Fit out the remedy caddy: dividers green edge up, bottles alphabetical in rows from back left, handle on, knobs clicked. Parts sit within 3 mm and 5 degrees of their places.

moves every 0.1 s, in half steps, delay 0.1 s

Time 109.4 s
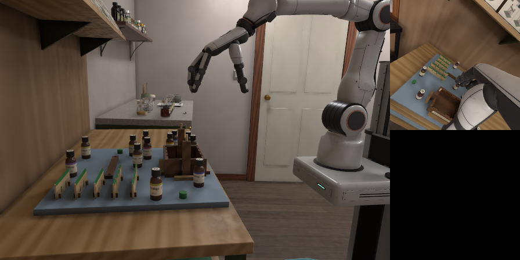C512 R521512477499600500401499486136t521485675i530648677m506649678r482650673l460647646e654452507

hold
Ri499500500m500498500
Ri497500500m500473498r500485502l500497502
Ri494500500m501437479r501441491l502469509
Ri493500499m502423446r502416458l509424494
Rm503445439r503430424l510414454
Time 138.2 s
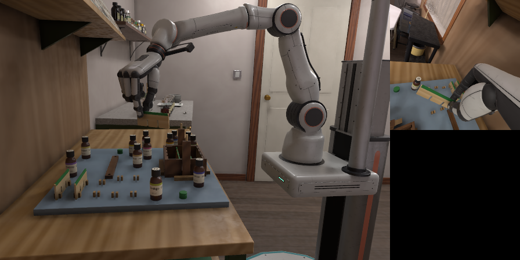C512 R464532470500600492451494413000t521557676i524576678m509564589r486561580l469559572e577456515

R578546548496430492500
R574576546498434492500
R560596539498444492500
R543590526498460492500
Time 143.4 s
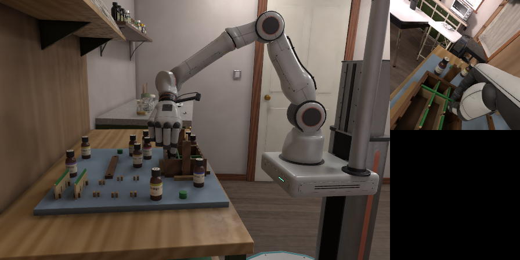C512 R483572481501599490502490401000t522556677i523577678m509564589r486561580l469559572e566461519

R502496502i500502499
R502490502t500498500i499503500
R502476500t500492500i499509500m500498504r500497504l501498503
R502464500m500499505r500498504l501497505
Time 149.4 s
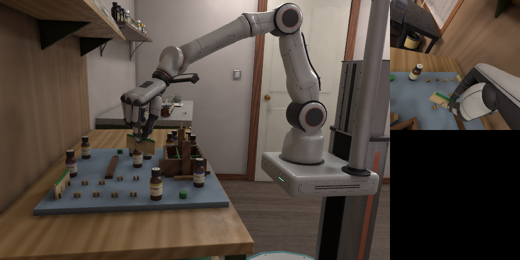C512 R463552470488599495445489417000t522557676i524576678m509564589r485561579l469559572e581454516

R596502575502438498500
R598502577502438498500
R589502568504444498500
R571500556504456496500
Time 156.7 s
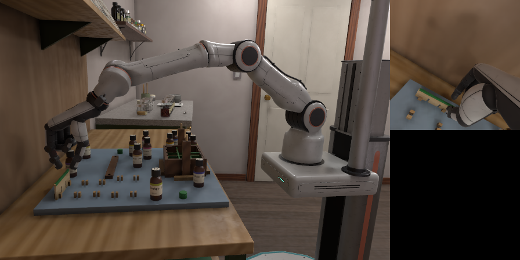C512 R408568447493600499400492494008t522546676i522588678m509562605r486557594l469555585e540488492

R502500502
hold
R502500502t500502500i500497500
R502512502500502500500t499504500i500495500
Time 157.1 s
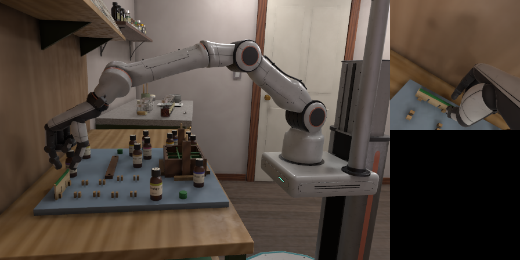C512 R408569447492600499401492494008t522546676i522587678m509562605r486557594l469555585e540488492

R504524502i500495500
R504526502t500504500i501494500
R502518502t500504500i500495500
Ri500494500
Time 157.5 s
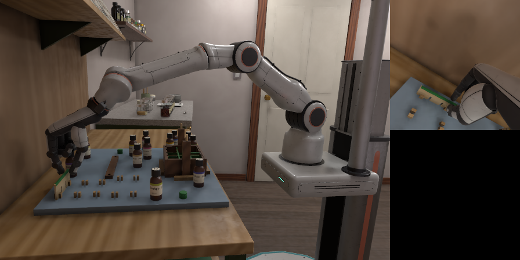C512 R408573447492600499400492495000t521550676i523581678m509562605r486557594l469555585e540489491

R502502502t500504500i501494500
Rt500504500
Rt500504500
Rt501504499i501493498m500500499r500500499l501501499
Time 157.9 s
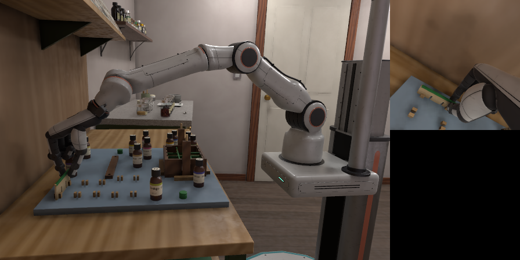C512 R408574447492600499400492495000t521554677i523576679m509562605r486557594l469555585e540489491

R502498502t501510496i502487495m500500495r500500496l501501497
R502496502t502515494i503482493l501501496
R502492502m500500495r500500496l501501496
R502476502t501516495m500500496r500500496l501501496
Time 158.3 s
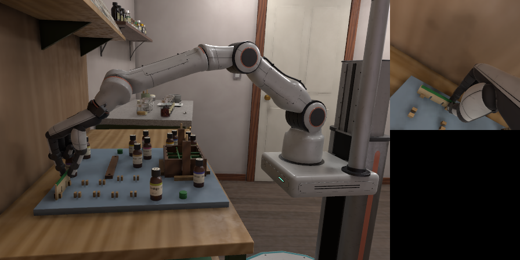C512 R408574447492600499400492495000t522555676i524574678m509562601r486557590l470556581e540489491

R504456502t501515495m500500496r500500496
R515428511498506500500m500500496r500501496l500501497
R531408520498514500500m500500496r500501496l500501497
R560416537498528500500t502515495m501500496r500501496l500501497
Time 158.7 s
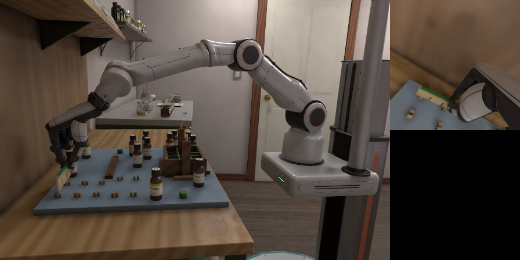C512 R410563448492600498400492498000t521555676i524574678m509562596r486558586l470558577e544482493

R586442550500540500500m501500496r499501496l500501497
R605472561500548502500m500501496r499501497l500501497
R613488568500552502500
R613500570498554498500m500501498r500502498
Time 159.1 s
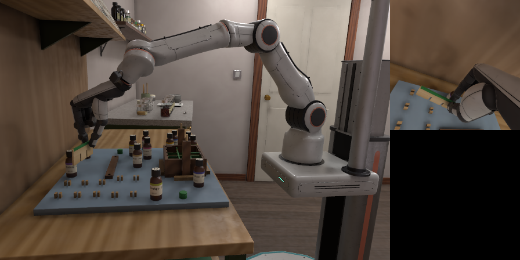C512 R428553458489599498405490528000t522555676i524574678m509563590r486558581l469559573e562466497

R615500570498556498500
R615500570500554498500
R617500570502554498500
R615500570500556498500
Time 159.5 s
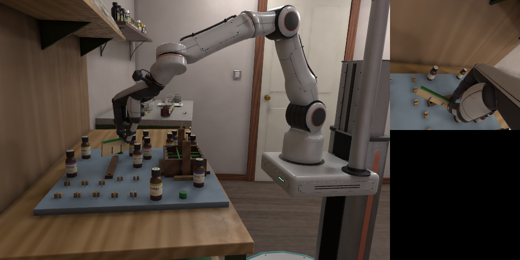C512 R452553473487599500423490564000t522555676i524574678m509564589r486560580l469559572e577457502

R613502568500554496500
R615502568500554496500
R613500568500554498500
R615500568498556498500
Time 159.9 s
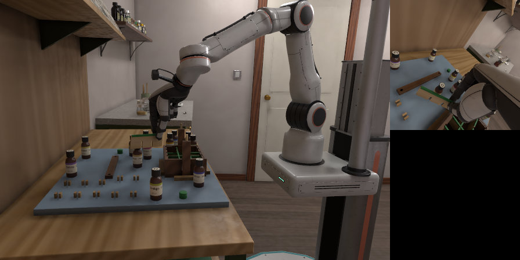C512 R476553487487599502454492588000t522555676i524574678m509564589r486560580l469559572e589453507

R611500567498554496500
R595502559500546496500
R572504544500536496500
R543514526500522496500
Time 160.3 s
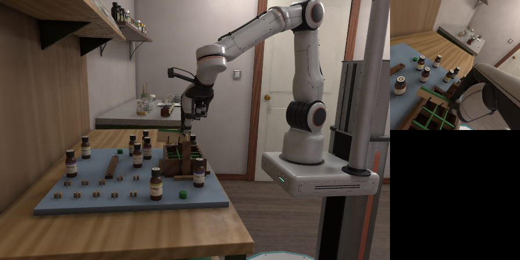C512 R497553500488599504488494599000t522555676i524574678m509564589r486560580l469559572e597451512

R519520513502510496500
R508516504
hold
R502500502
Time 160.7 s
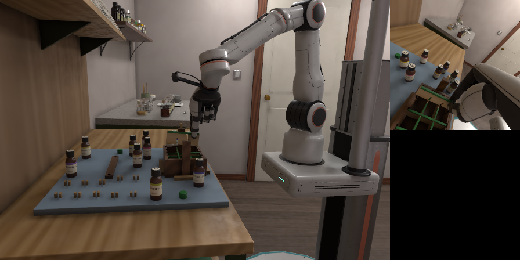C512 R501556502489599506495494600000t522555676i524574678m509564589r486560580l469559572e597451511

hold
hold
hold
R500500502
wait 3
R500506502498504502500t503516495i502484494r499501499
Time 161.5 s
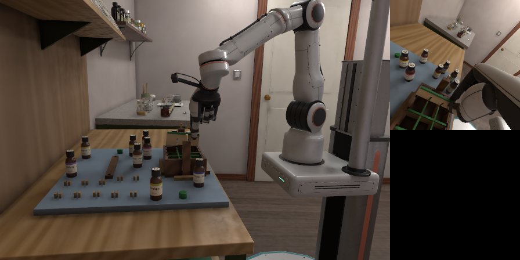C512 R501557502490599506495494600000t522555676i524574678m509564589r486560580l469559572e596451511

R502514504498508502500
R502518504
R502516502
R504510502
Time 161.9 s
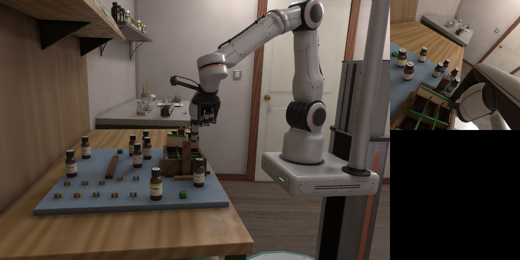C512 R501560503489599505499494600000t522555676i523575678m509564589r485561579l469559572e594452510

R504504502
R504502502
R504502502500500498500
R500502500500500494500
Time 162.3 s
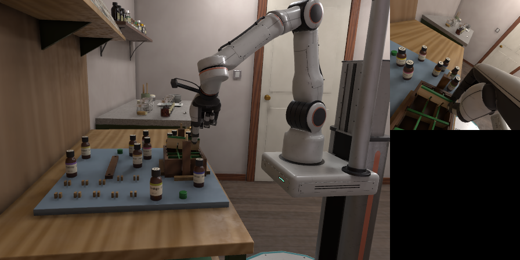C512 R502561503490599506498494600000t522555676i523575678m509564589r485561579l469559572e594452510

R496502500500500492500
R496504502500502490500
R496504502500502492500
R498506500500500494500
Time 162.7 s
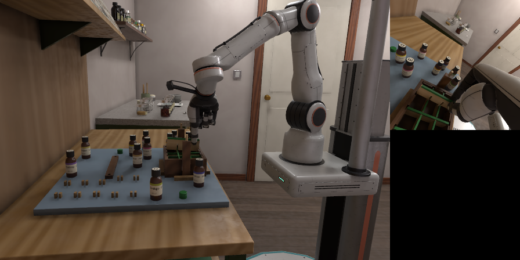C512 R501562503496600506499494600000t522555676i523575678m509564589r485561579l469559572e590452508

R498506500
R498508502500500498500
R500512502
hold
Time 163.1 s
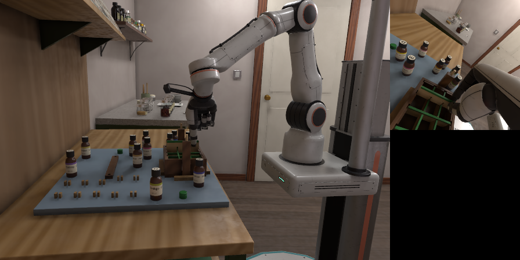C512 R501564503498600506499494600000t522555676i523575678m509564589r485561579l469559572e588453507

hold
hold
hold
R502510500
R502520500
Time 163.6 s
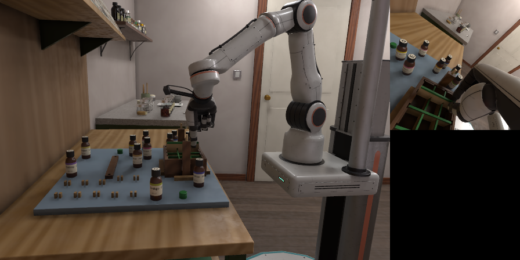C512 R501565503498600506499494600000t522555676i523575678m509564589r485561579l469559572e588453507

R500526502
R500526502
R502520502
R502514500
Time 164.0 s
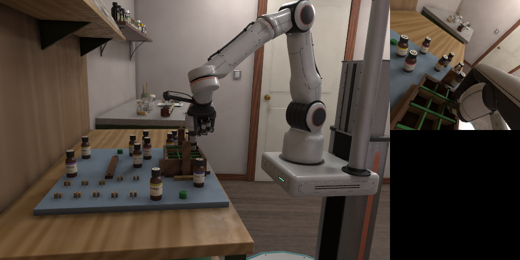C512 R500570503498600506499494600000t522555676i523575678m509564589r485561579l469559572e585454506

hold
hold
R502498502
hold
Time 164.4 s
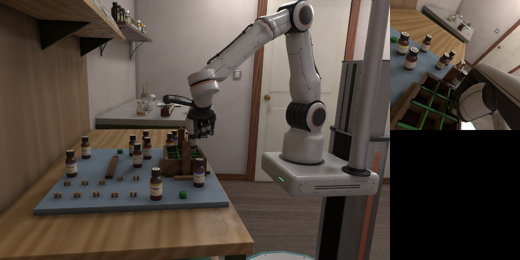C512 R500572503498600506499494600000t521555676i523575678m509564589r485561579l469559572e585454506

Rt502511497i502487496
Rt501504499i501496499
R502500502t500499500i500501500
Ri500501500
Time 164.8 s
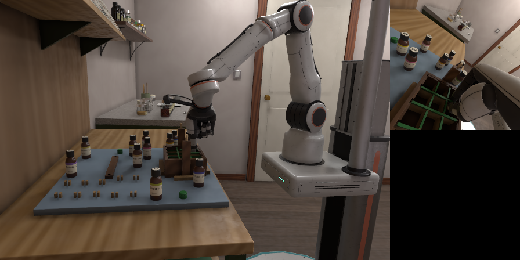C512 R501572503498600506499494600000t521555676i523575679m509564589r485561579l469559572e585454506

Rt500499500i499502500
R502496500t500498500i499502500
R502490500t500494500i499507499m500499502r500499502l500499502
R500476502t500488500i498514499m500500503r501496504
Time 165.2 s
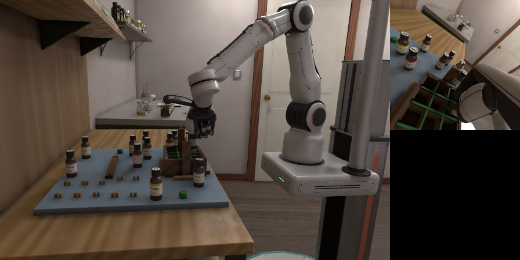C512 R501571503498600506499494600000t521552677i523578679m509564589r485561579l469559572e585454506

R500458502500498500500t500484500i498520500m500498510r500498508l501497507
R498430506500490500500t500484500i499517500m500499506r500499506l501499504
R493404512500478500500t500491500m500497507r500500504l501497505
R487394523500460498500m499498505r500500503l501498504
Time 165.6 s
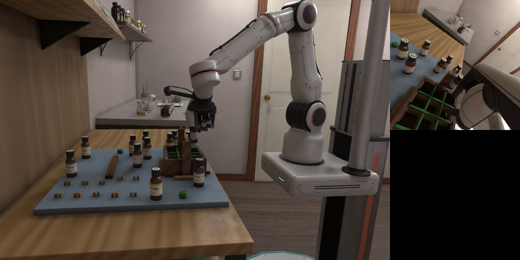C512 R500560503498600506493494600024t521535677i521598678m510562598r486558587l469557578e593452510

R480402531500444498500m499499505r500500503l501498504
R476426539500432498500r500500503
R474456539500428498500m500501502r500500503l500501502
R474482541500426498500m500501502r500500503
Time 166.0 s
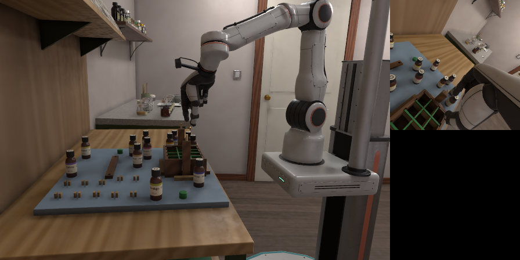C512 R496542510497600504452495587026t521533677i522600678m509560603r486557591l470554583e611450519

R474494539500426500500m500501502l500501502
R476500535500434500500m500501502
R480500531498442500500
R481500527498448502500m500501501
